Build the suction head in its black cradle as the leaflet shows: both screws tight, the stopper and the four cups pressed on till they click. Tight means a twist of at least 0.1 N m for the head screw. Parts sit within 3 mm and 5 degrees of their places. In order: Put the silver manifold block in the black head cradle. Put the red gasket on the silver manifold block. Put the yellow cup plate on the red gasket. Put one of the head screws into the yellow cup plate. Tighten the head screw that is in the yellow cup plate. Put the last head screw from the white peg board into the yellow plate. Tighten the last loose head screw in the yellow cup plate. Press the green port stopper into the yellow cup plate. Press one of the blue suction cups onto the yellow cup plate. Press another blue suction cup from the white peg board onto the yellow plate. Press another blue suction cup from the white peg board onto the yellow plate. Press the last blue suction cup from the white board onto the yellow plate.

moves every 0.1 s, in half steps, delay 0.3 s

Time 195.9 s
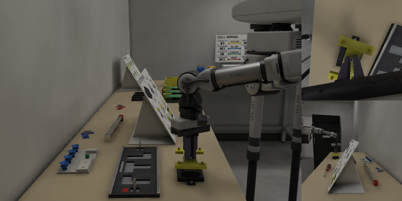C512 R527596469500600500404500472009e610521439

R500500500499608498500
R500500500499608498500
R500500500501608498500
R502500501500608500500
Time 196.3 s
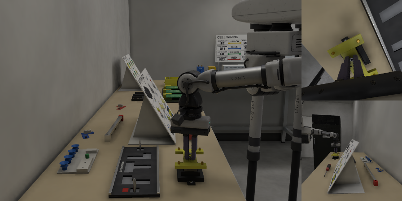C512 R527596469501600499414501551009e610526437

R500502500500608500500
R500502500501606498500e499524496
R500500500501606498500
R500500500501608498500
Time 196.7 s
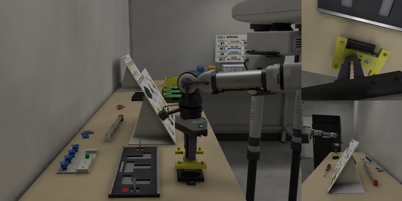C512 R527596469500600499468501595009e611529437

R500500500501608498500
R500500500501608498500
R500500500500608500500
R500500500500608500500
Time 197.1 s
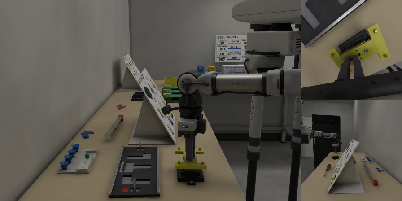C512 R527596469500600500555500583009e611534436

R500500500501608498500e499518498
R500500500499608498500
R500500500499608498500
R502500501501608498500
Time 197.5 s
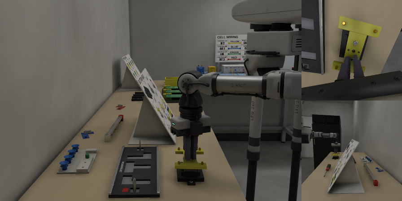C512 R527596469500600500596500527009e611536436

R500500500501608498500
R500502500501608498500
R500502500501608498500
R500502500498608499500
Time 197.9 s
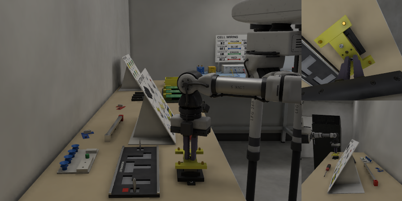C512 R527596469500600500580500440009e611540435

R500502500498608499500e498514499
R500500500501600498514
R500500500501562498508
R500500500500522500500
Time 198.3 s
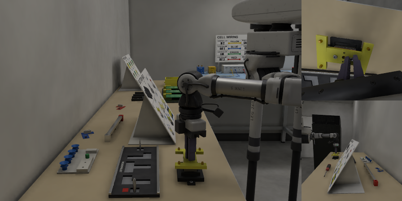C512 R527596469500600499521499402009e610541435

hold
hold
hold
hold
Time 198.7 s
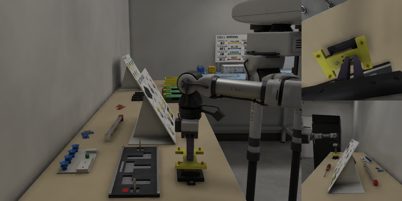C512 R527596469500600500483500401021e610543435

hold
hold
hold
R500500500500454500500
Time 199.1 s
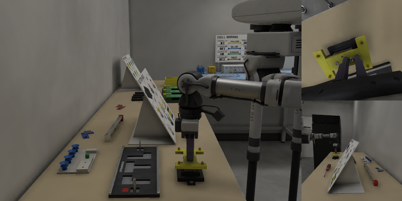C512 R527596469500600500483500401017e610543435

R500500500500410500500
R502500501499394502500
R500498500499392502500e502492501
R500498500500392500500
R500500500500392500500
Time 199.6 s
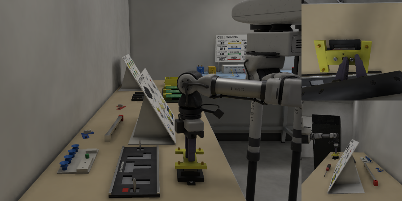C512 R527596469501600500526500403017e610542435

R500502500499392502500
R500500500499392502500
R500500500499392502500
R500500500499392502500e498494501
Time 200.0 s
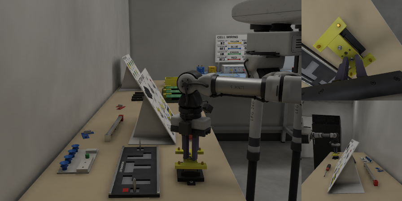C512 R527596469501600499593499462017e610539435

R500500500501392502500
R500500500501394502500
R500500500500394500500
R499500502500392500500
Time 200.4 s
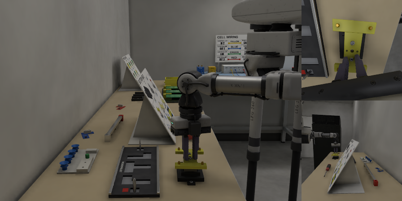C512 R527596469500600499591500541017e611536436

R500500500499392502500
R500500500499392502500
R500498500499392502500
R500500500499392502500
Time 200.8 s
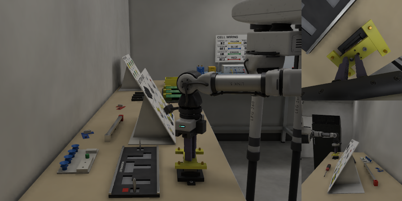C512 R527596469501600499533500594017e610533436

R500500500501392502500
R500500500501392502500e501488502
R500500500500392500500
R500500500500392500500
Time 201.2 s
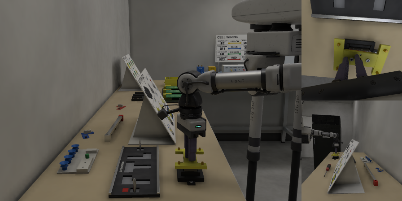C512 R527596469500600499454501589017e611528437

R500500500499392502500
R500500500499392502500
R500500500500394500500
R500500500500394500500e499484504
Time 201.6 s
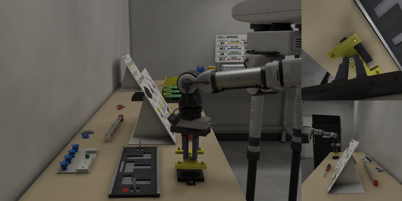C512 R527596469500600500407501537017e610525437

R500500500499392502500
R500500500499398502500
R500498500500438500500
R500500500500478500500
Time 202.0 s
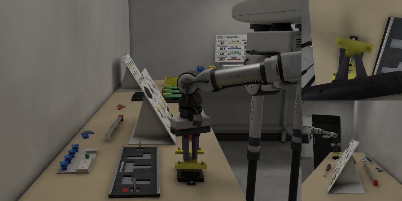C512 R527596469500600499414500449017e610520439

hold
R500500500500500500483
hold
hold
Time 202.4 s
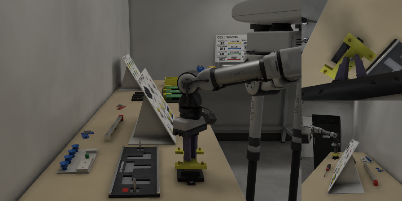C512 R527596469500600499432500427017e610518439

hold
hold
hold
hold
hold
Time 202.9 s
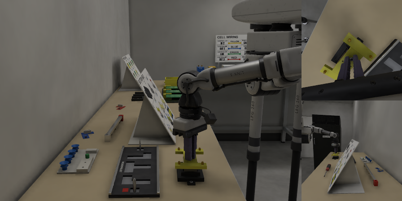C512 R527596469500600499432500427009e610518439

R500500500500546500500
R500500500501592498500
R500500500501606498500
R500500500501606498500
R502500501500608500500e504532493
R500500500500608500500
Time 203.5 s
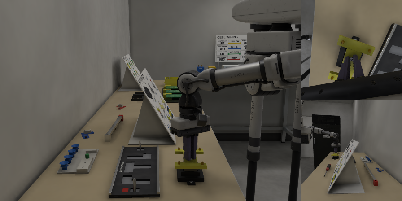C512 R527596469501600499404500472009e610521439

R500500500501608498500
R500500500501608498500
R500500500501608498500
R500500500501608498500
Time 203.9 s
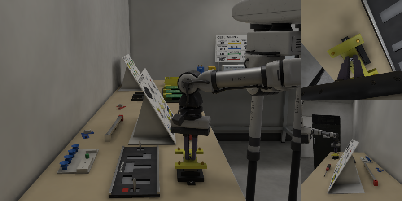C512 R527596469500600499414501551009e611526437

R500502500500608500500
R500502500500608500500
R502500501499608498500e499524496
R500500500499608498500
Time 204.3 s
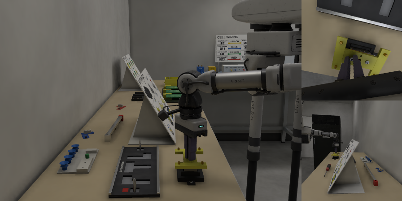C512 R527596469500600500478500598009e611530436

R500500500501608498500
R500500500501608498500
R500500500500608500500
R499500502500608500500
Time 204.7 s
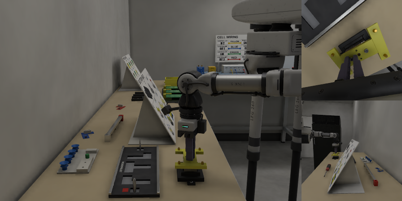C512 R527596469501600499547500588009e611534436

R500500500501608498500
R500500500501608498500
R500500500501608498500
R500500500499608498500
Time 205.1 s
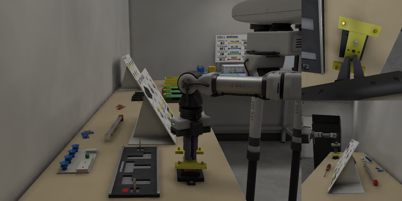C512 R527596469500600500596500526009e611537436

R500500500499608498500
R500502500501608498500
R502502501501608498500e501520498
R502502501500608500500
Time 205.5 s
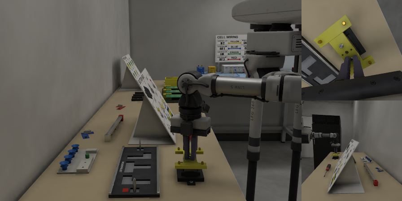C512 R527596469500600499585499448009e610539435

R500500500500608500500
R500500500499600498515
R500500500499562498508
R501500498500522500500
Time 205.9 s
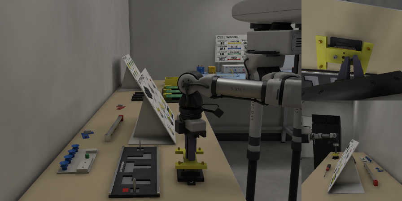C512 R527596469500600500520500402009e611542435

hold
R500500500
hold
hold
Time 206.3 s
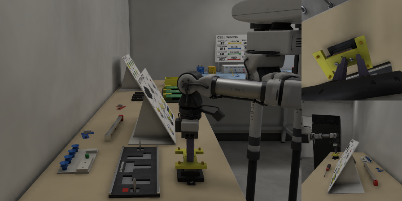C512 R527596469500600500482500402017e610543435

hold
R500500500500456500500
R500500500500410500500
R500498500500392500500
R500498500499392502500
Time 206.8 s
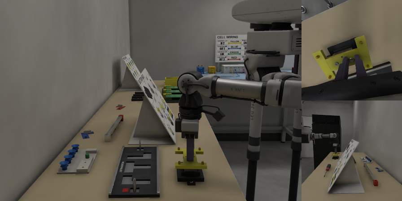C512 R527596469500600500496500400017e610542435

R500500500499392502500e502496501
R500500500499392502500
R500500500500392500500
R500500500502392501500
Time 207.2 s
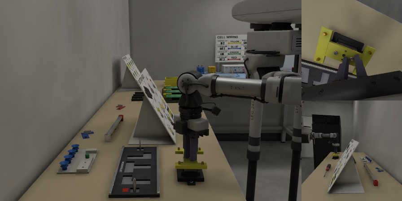C512 R527596469500600499569499428017e610540435

R500500500501392502500
R500500500499392502500
R500500500499392502500
R500500500499392502500
